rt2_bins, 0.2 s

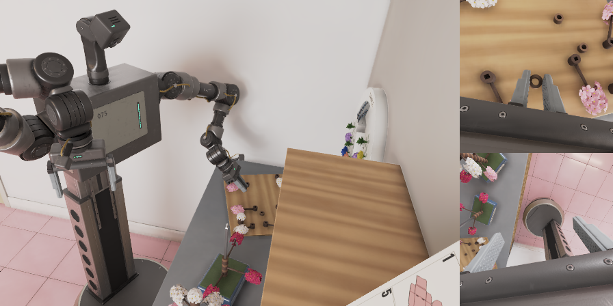R 362 -283 540, 0 0 -100, -60 -80 0, 110. L 332 480 60, 62 25 -74, 37 -93 0, 20. Base. Camera 1014 -626 1086, -48 69 -54, 80 60 5

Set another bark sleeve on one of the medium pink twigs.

0 128 128 128 128 128 128 0 143 118 131 128 128 97 217 128 128 128
